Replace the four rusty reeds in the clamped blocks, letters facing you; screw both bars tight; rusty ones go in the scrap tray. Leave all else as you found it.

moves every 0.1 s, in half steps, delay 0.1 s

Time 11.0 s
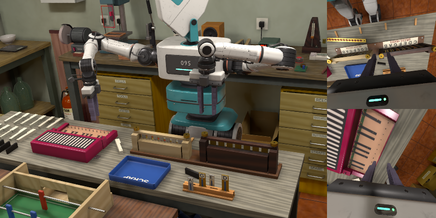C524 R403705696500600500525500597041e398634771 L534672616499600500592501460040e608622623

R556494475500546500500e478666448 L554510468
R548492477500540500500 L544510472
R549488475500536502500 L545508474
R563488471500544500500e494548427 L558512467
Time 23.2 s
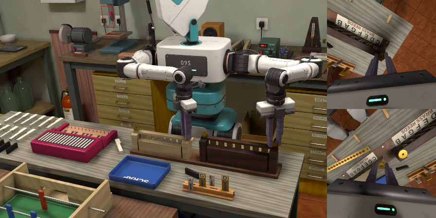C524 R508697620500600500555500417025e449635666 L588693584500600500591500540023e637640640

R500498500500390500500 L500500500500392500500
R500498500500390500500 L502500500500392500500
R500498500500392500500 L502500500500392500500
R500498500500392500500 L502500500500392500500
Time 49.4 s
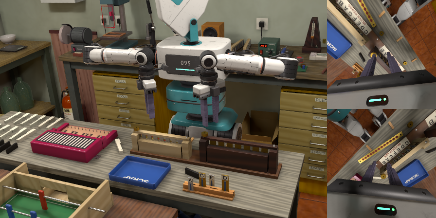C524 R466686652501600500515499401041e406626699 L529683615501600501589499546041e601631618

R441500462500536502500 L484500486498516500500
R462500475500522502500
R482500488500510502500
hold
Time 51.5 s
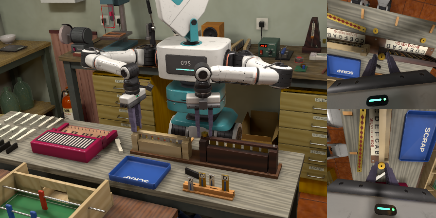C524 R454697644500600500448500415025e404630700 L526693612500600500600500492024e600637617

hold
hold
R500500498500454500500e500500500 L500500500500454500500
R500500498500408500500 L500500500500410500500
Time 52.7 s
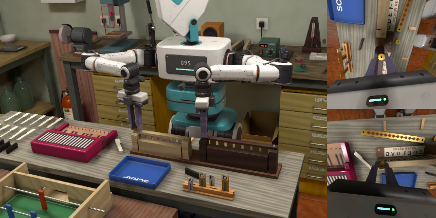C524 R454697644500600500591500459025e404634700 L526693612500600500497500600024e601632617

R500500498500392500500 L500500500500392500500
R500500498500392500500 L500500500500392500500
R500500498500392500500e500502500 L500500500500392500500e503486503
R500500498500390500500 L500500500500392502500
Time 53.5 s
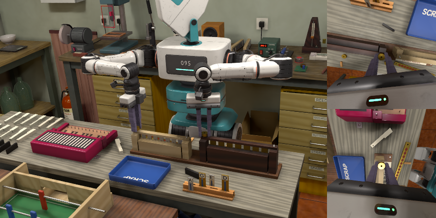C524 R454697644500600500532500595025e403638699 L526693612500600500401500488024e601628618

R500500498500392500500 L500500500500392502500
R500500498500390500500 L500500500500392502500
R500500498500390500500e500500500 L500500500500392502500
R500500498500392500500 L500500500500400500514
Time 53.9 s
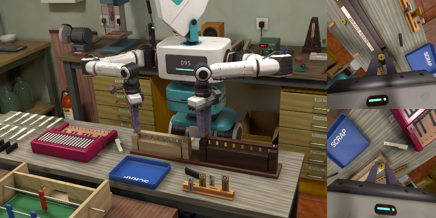C524 R454697644500600500452500588025e403639699 L526693612500600500441500419024e601626619

R500500498500392500500 L500500500500436500500
R500500498500392500500 L500500500500482502500
R500500498500392500500 L500500500500540500500e502496501
R500500498500392500500 L500500500500588500500
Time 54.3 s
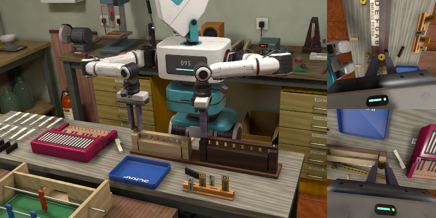C524 R454697644500600500403500524025e404640699 L526693612500600500471500404030e601625619

R500500498500390500500 L498500500500606500500
R500500498500398500513 L500502498500608500500
R500500498500436500500 L500500498500610500500
R500500498500482500500 L500500500500610500500
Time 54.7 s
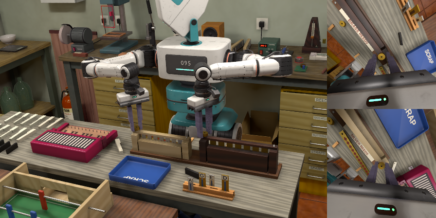C524 R454697644500600500413500450025e404642698 L526693612500600500411500454038e601628618

R500500498500540500500e499492502 L500502500500608500500e504506499
R500500500500586500500 L500500500500608500500
R500500502500606500500 L500498500500608500500
R500500502500610500500 L500500500500610500500
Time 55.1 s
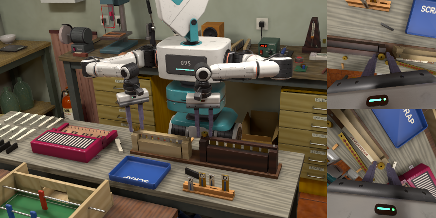C524 R454697644500600500401500487038e404641698 L526692612500600500406500535038e601630618

R500500500500610500500 L500500500500610500500
R500500500500608498500e499490502 L500500500500608500500e502506500
R500500500500608498500 L500500500498608500500
R500500500500610500500 L500500500498610500500
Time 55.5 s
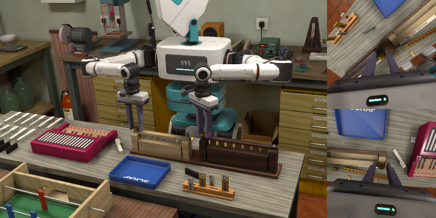C524 R454697644500600500423500564038e403639699 L526692612500600500463500593038e601632617

R500500500500610500500 L500500500500610500500
R500500500500608500500 L500500500502608500500
R500500500500608500500 L500500500500608500500e500502500
R500500500500610500500e500486502 L500502500500610500500
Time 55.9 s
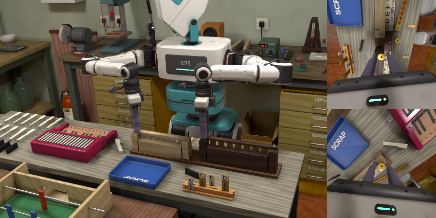C524 R454697644500600500496500600038e403638699 L526692612500600500544500590038e601634617

R500500500500610500500 L500500500500610498500
R500500500500608500500 L500500500500608498500
R500500500500608500500 L500500500500608500500
R500500500500610500500 L500500500500608500500
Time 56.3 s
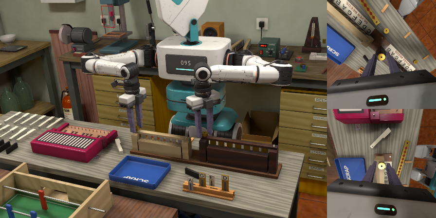C524 R454697644500600500572500570038e404636699 L526693612500600500596500528038e600635617

R502500500500610500500 L500500500500608500500
R500500500500608500500 L500500500500610500500e500502500
R500500500500608500500 L500500500500610500500
R500500500500610500500e499488504 L500500500498608500462
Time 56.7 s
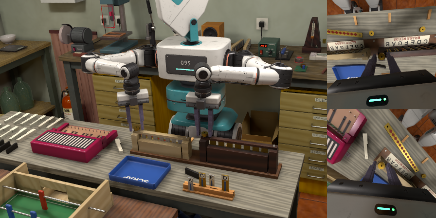C524 R454697644500600500600500494038e404635699 L526693612500600501585500447038e600637617

R500500500500610500500 L500500500498608500500
R500500500500608500500 L500500500500602498500
R500500500500608500500 L500500500500564498500
R500500500500608500500e502486501
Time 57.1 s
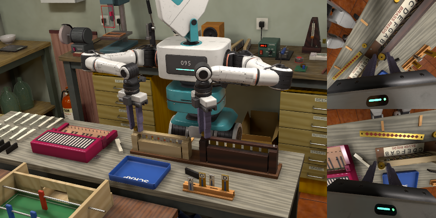C524 R454697644500600500562500422038e404633700 L526693612500600500525500403025e600639616

R500500500500608500500
R500498500500610500462
R500500500500610500500
R500500500500602500500
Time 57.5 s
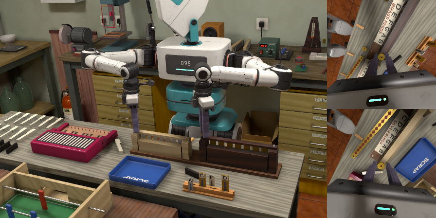C524 R454697644500600500484500401038e404631700 L526693612500600500522500402025e600639616

R500500500502562500500
R500500498500522500500
hold
hold
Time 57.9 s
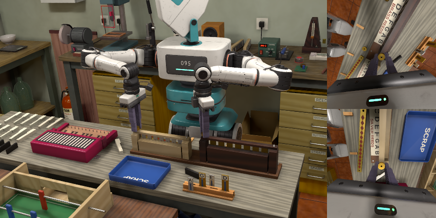C524 R455697644500600500447500415024e404630700 L526693612500600500522500402025e600639616

hold
hold
R500500498500452500500 L500500500500454500500e502490501
R500500498500406500500 L500500500500408500500
R498500499500392500500 L500500500500394502500
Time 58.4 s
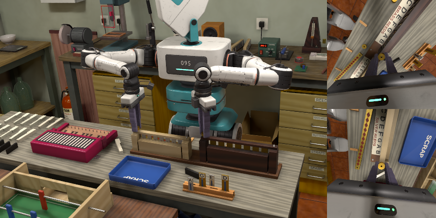C524 R455697644500600500479500402024e404631700 L526693612500600500553500416025e600637616

R498500499500390500500e498506500 L500500500500392502500
R498500499500390500500 L500500500500392500500
R500500498500390500500 L500500500502392500500
R500500498500390500500 L500500500502390500500e502492501
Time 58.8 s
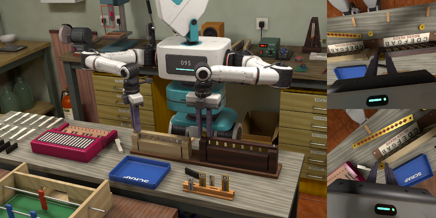C524 R455697644500600500558500419024e404633700 L526692612500600500598500482025e600637617

R500500498500390500500 L500500500500390500500
R500500498500390500500 L500500500500392502500
R500500498500388500500e500504500 L500500500500392502500e502490501
R500500498500388500500 L500500500500392500500
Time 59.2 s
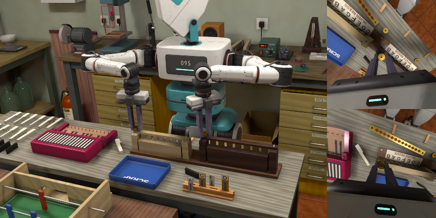C524 R454697644500600500599500488024e404635699 L526692612500600500580500561025e600634617

R500500498500390498500 L500500500500392500500
R500500498500390498500 L500500500500392500500
R500500498500390500500 L500500500500392500500e505488503
R500500498500390500500 L500500500500390502500
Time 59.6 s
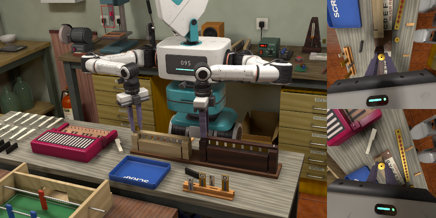C524 R454697644500600500576500565024e404637699 L526692612500600500509500600025e600633617

R500500498500388498500 L500500500500390502500
R500500498500388498500e500502500 L500500500500392500500
R500500498500390500500 L500500500500392500500
R500500498500390500500 L500500500500392500500e503486503
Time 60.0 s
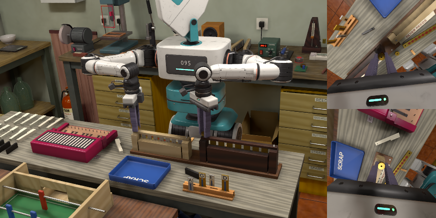C524 R454697644500600500502500600024e403638699 L526692612500600500433500574025e601631618

R500500498500390500500 L500500500500392500500
R500500500500390500500 L500500500502392500500
R500500500500392500500 L500500500502392500500
R500500500500392500500 L500500500500390500500
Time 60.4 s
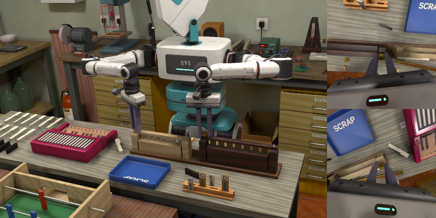C524 R454697644500600500428500569024e404640699 L526692612500600500400500500024e601629618

R500500500500390500500 L500500500500390500500e501484504
R500500500500390500500 L500500500500392500500
R500500500500392500500 L500500500500392500500
R500500500500392500500e500502500 L500500500500392500500
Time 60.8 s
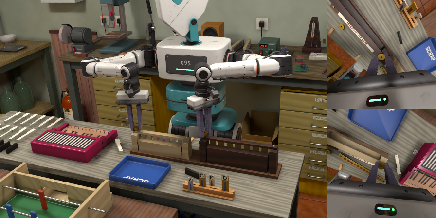C524 R454697644500600500400500493024e404641698 L526692612500600500432500426024e601626619

R500500500500398500514 L500500500500398500514
R500500500500436500500 L500500500500434500500
R500500500500482500500 L500500500500482500500
R500500500500540500500 L500500500500542500500
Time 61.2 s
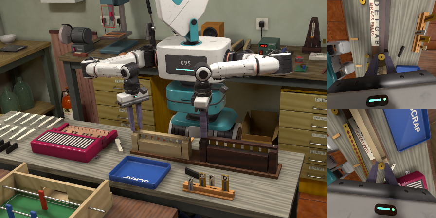C524 R454697644500600500415500447024e404642698 L526692612500600500475500403038e601625619

R500500500500586500500 L500500500500588500500e502504500
R500500500500606500500 L500500500500606500500
R500500500500610500500e497488505 L500500500500608500500
R500500500500610500500 L500500500500608500500
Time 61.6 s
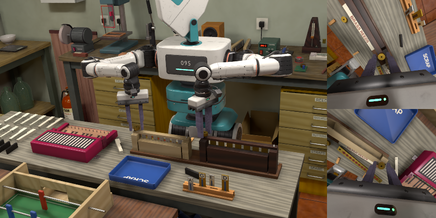C524 R454697644500600500402500518038e404640698 L526692612500600500416500446038e601627619

R500500500500608500500 L500500500500608500500
R500500500500608498500 L500502500500610500500
R500498500500610498500 L500500498498610500500e502506500
R500498500500610500500 L500500500498608500500
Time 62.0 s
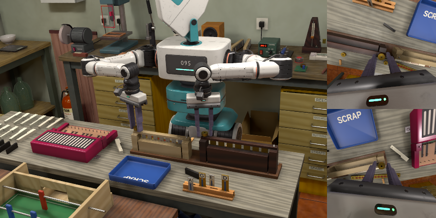C524 R454697644500600500447500585038e403639699 L526692612500600500403500526038e601629618

R500500500500608500500 L500498500500608500500
R500502500500608500500e502488500 L500500500500610500500
R500500500500610500500 L500500500500610500500
R500500500500610500500 L500500500500608500500
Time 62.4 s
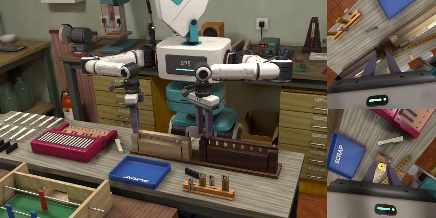C524 R454697644500600500528500596038e404637699 L526692612500600500454500589038e601631618

R500500500500608500500 L500500500500608500500
R500500500500608500500 L500500500500610500500e498506499
R500500500500608500500 L500500500500610498500
R500500500500610500500e499486504 L500500500500608500500
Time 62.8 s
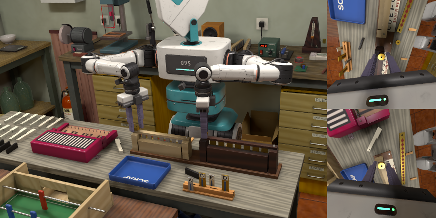C524 R454697644500600500590500545038e404636699 L526692612500600500535500594038e600633617

R500500500500610500500 L500502500500608500500
R500500500500608500500 L500502500500608500500e502504500
R500500500500608500500 L500500500498610500500
R500500500500610500500 L500498500498610500500
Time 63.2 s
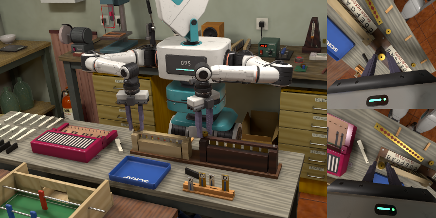C524 R454697644500600500593500463038e404634699 L526692612500600500593500537038e601635617

R500500500500610500500 L500500500500608498500
R500500500500608500500 L500500500500608498500
R500500500500608500500 L500500500500610500500e500502500
R500500500500610500500 L500500500500610500500
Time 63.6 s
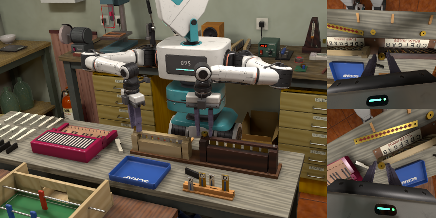C524 R454697644501600500535500406038e404633700 L526692612500600500590500456038e600637617

R500500500500610500462e502484501 L500500500500608500462
R500500500500608500500 L500500500500608498500
R500500500500600500500 L500500500498602499500
R500500500500562500500 L500500500500564500500
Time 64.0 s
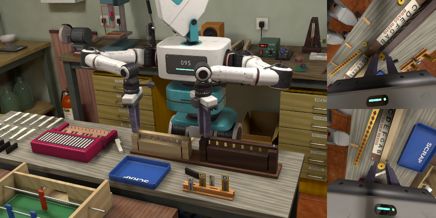C524 R454697644500600500457500410024e404630700 L526692612500600500530500405024e600638616

R500500498500522500500
hold
hold
hold
L500500500500500500500
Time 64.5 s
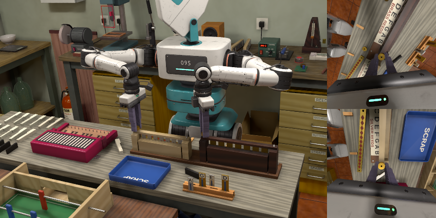C524 R454697644500600500448500415024e404630700 L526692612500600500521500402024e600639616

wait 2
R500498498500454500500 L500500500500454500500
R500498498500408500500 L500500500500408500500
R500498498500392500500 L500500500500392500500e500486502
R500498498500390500500 L500500500500392500500
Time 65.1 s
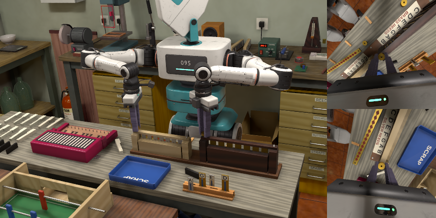C524 R454697644500600500500500400024e404632700 L526692612500600500569500428024e600637616

R500498498500390500500 L500500500500392500500
R500498498500390500500e501502498 L500500500500392500500
R500498498500390500500 L500500500500390500500
R500498498500390500500 L500500500500390500500
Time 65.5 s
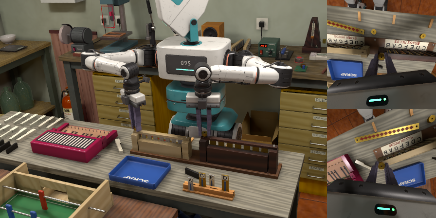C524 R454697644500600500574500433024e404633700 L526692612500600500600500502024e600636617

R500498498500390500500 L500500500500392502500e500490502
R500498498500390500500 L500500500500392502500
R500498498500392500500 L500500500500392502500
R500498498500392500500 L500500500500390502500
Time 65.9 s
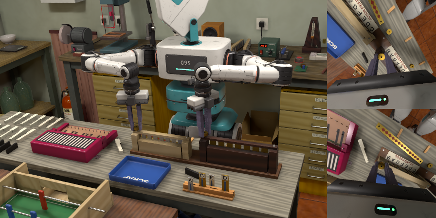C524 R454697644500600500600500509024e404635699 L526692612500600500566499575024e600634617

R500498498500390500500 L500500500500390502500e503488503
R500498498500390500500 L500500500500392500500
R500498498500390498500e500502500 L500500500500392500500
R500498498500390498500 L500500500500392500500
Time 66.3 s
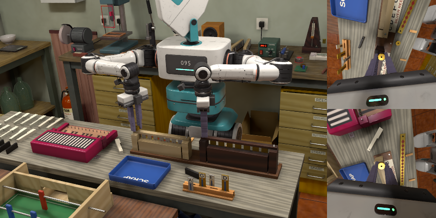C524 R454697644500600500560500580024e404637699 L526692612500600500489500599024e600632617

R500498498500390500500 L500500500500390500500
R500498498500392500500 L500500500500390500500e503488503
R500498498500392498500 L500500500500392500500
R500498498500390500500 L500500500500392500500
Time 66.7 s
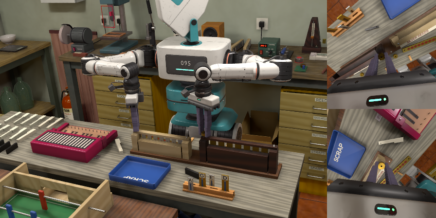C524 R454697644500600500482500598024e404639699 L526692612500600501419500558024e601630618

R500498498500390500500 L500500500500392500500
R500498498500392498500e498500500 L500500500500390500500e503486503
R500498498500392500500 L500500500500390500500
R500498498500390500500 L500500500500392500500
